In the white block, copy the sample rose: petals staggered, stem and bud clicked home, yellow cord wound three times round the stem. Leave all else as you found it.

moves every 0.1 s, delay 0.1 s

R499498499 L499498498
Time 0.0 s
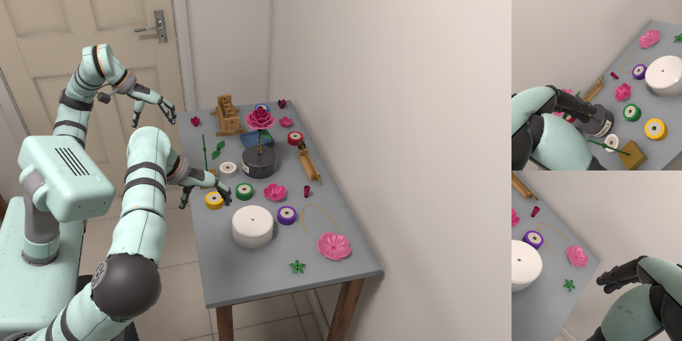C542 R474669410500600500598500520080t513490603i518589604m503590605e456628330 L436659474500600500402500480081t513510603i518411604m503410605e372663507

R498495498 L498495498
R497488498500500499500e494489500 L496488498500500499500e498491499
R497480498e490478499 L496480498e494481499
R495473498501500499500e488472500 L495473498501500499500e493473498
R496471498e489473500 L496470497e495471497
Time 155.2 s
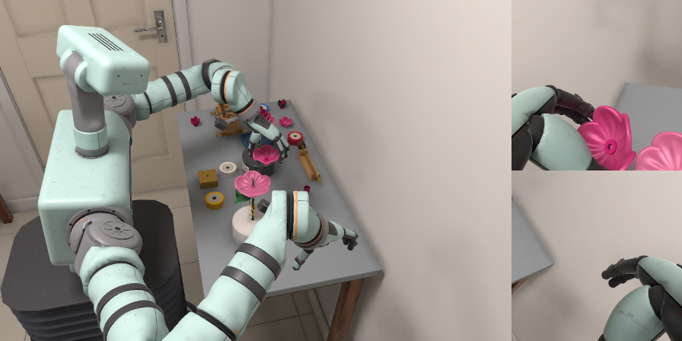C542 R535663370500600500589500546080t513480598i518598599m503598600e470638303 L508670449501600504403500525066t513500605i517421605m504422605e472650523

L476530493508501497500e505508493
L488521497504501499500e503511497
L496512500501503500500i500502500
L498506501500507500500
L498501501500512500500
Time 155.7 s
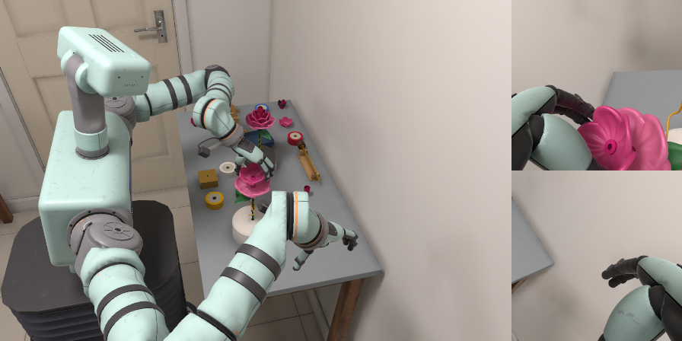C542 R535663370500600500589500546080t513480598i518598599m503598600e470638303 L501681447505599511405501531065t513500605i517422605m504422605e472655522

L498499501500516500500
L498500501500517500500
L499500501500518500500
L499500501500518500500e494525503
L499500501500518500500
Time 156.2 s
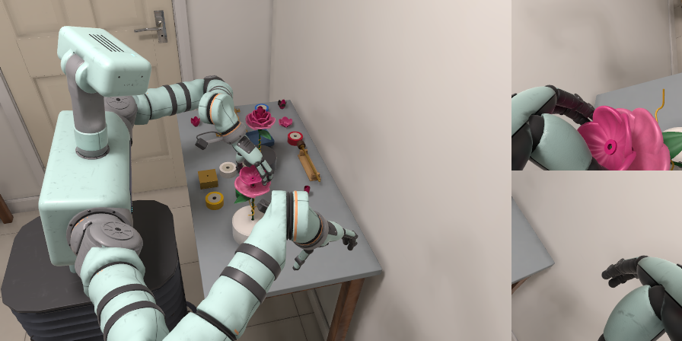C542 R535663370500600500589500546080t513480598i518598599m503598600e470638303 L501682447508599509420501560065t513500605i517422605m504422605e470667525

L499501501500515500500
L498502501500511500500
L498501501500506500500i500502501
hold
hold
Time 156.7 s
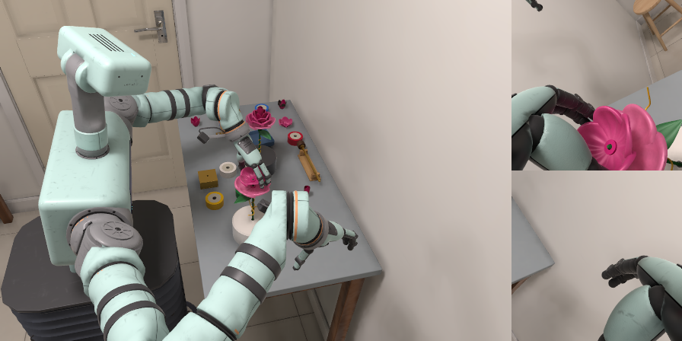C542 R535663370500600500589500546080t513480598i518598599m503598600e470638303 L501683447510599508432501573065t513500605i517422606m504422605e468672525

Li500502500
hold
L499505501
L498510501i500501500
L498507500t500499500
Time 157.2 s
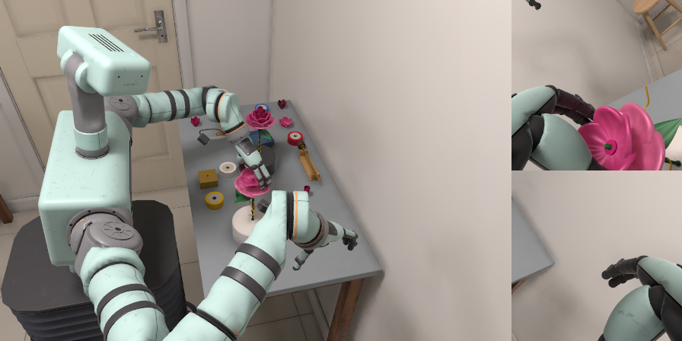C542 R535663370500600500589500546080t513480598i518598599m503598600e470638303 L501685447510599508432501573065t513500605i518422606m504422605e467674526

Lt500501500i500499500m500499500
Lt500502500m500498500
Lt500503500i500497500m500497500
Lt500503500i500497500m500497500
Lt500506499i500495500m500493500
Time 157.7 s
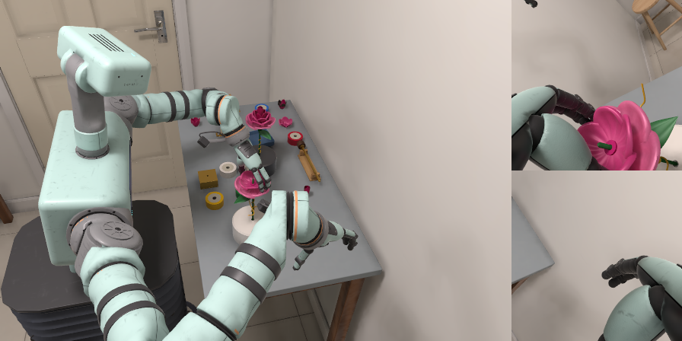C542 R535663370500600500589500546080t513480598i518598599m503598600e470638303 L501686447510599508432501573070t512502605i517421606m503419605e467675525

Lt501508498i500493499m500493500
Lt501508498i501491498
Li501492498
Lt500501500i500498500
Lt500498501
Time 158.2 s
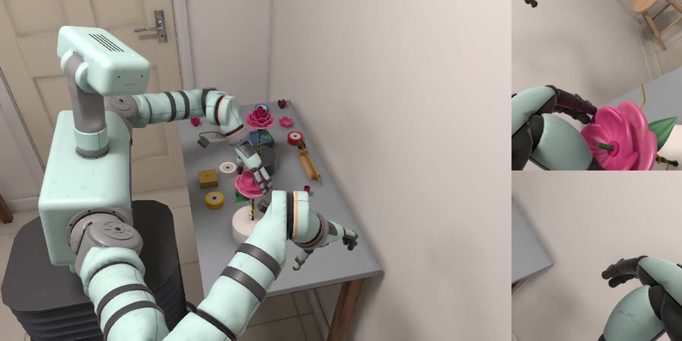C542 R535663370500600500589500546080t513480598i518598599m503598600e470638303 L501686447510599508432501573081t513511603i518410604m503412605e467675525

hold
hold
hold
hold
L499485501t500493501i500506501m500505500
L500471503e505480500
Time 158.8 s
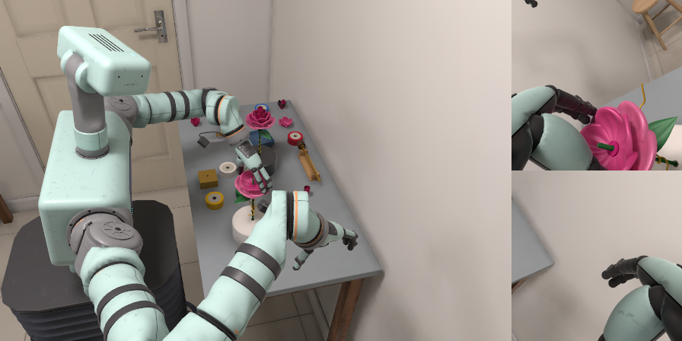C542 R535663370500600500589500546080t513480598i518598599m503598600e470638303 L501685447510599508432501573081t513508604i518412605m503412605e468673525

L507469514499495500500i500506500m500505500e500480506
L516474527499490500500t499499500i500502500m500500499e494484512
L522489538499487500500t499497500i500502500m500501500e488496516
L526503544499485500500t500500499m500502500e484508517
L528509545499484499500t500499500i500502500e484512515
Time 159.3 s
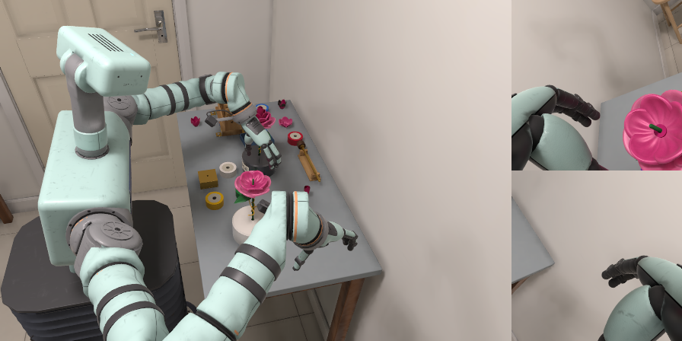C542 R535663370500600500589500546080t513480598i518598599m503598600e470638303 L509675460508599508421502561070t512501605i517420606m503417605e463667532

L528510545499484499500t500498500i500503500m500503500e485512512
L527510545500484499500t500501500i501500500e487511509
L527509545500484499500t500501500i500499500m500501500e489510507
L527510545499484500500e492509505
L527511546499484500500e494508503
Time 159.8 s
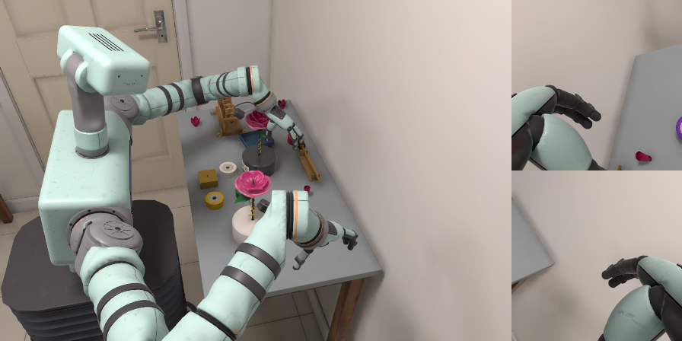C542 R535663370500600500589500546080t513480598i518598599m503598600e470638303 L526680484506600507406503535068t513501605i518421606m504420605e457672537

L525510547500483499500e495507502
L522510548500483499500
L517510549500483499500
L512510551500483499500
L507511553499483499500
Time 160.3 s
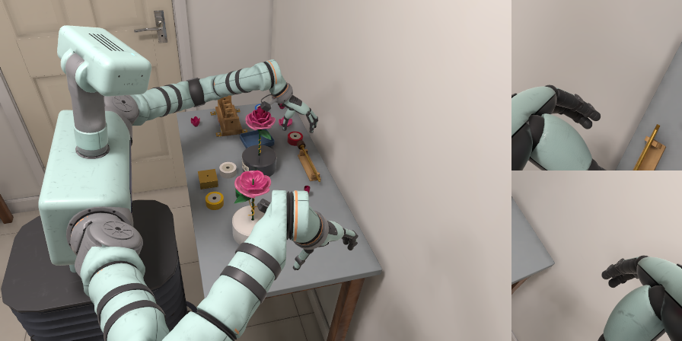C542 R535663370500600500589500546080t513480598i518598599m503598600e470638303 L538687511503600507400503504068t513501605i517421606m504420605e453674540

L503510553499483499500
L498510553500483499500
L495510553500483499500
L493510553500484499500
L493509553500484500500
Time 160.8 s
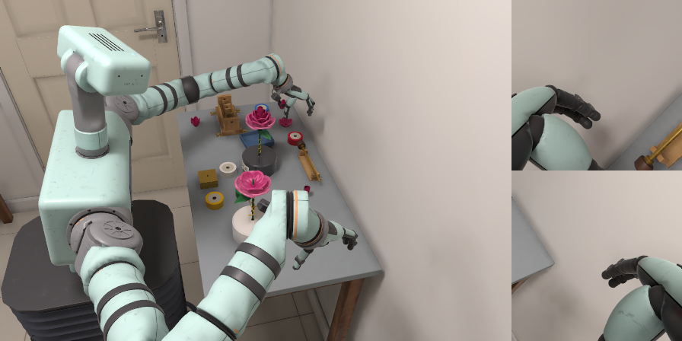C542 R535663370500600500589500546080t513480598i518598599m503598600e470638303 L539693540502600505404503473068t513501605i517421606m504420605e446675544

L493510553500484500500
L493510552499484499500
L493511551499483499500
L493514550500482500500
L493518544500482500500
